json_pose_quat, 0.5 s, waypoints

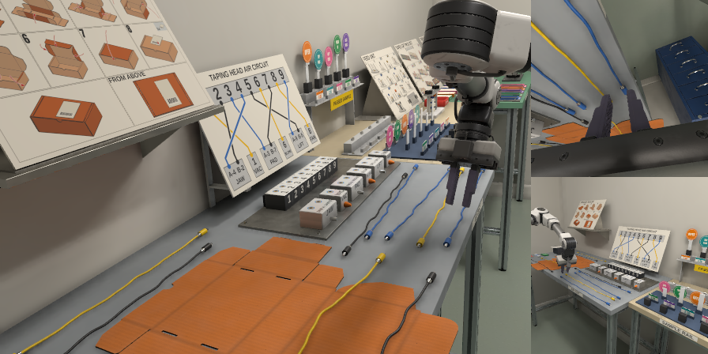R 572 -51 71, 9 49 -87, -99 17 0, 22. Base. Camera 405 953 458, 50 -81 -30, -86 -50 -9
{"arm": {"position": [0.572, -0.051, 0.071], "rotation": [0.198, -0.622, 0.739, 0.166], "gripper": 0.022}, "base": [0.000, 0.000, 0.000]}

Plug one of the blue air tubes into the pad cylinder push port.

{"arm": {"position": [0.574, -0.017, 0.086], "rotation": [0.188, -0.665, 0.701, 0.177]}}
